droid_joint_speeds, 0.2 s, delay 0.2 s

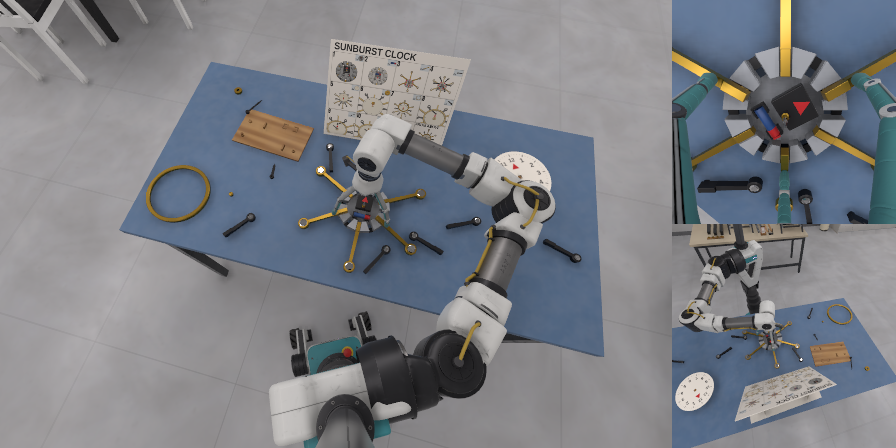R joints 92 52 -82 103 -93 94 -42, 520 -192 855, 0 0 -100, 5 -100 0, 175, tips 0 -97 199, 84 49 199, -84 50 199. Torso joints 256. Base. Camera 135 -18 1754, 35 -8 -93, -22 -98 0

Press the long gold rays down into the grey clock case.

[-0.03, -0.01, -0.01, -0.03, -0.02, -0.03, -0.02, 0.01, 0.000, 0.000, 0.000, 0.000, 0.000, 0.000, 0.000, 0.000, 0.000, -0.001, 0.000, 0.000, 0.00]
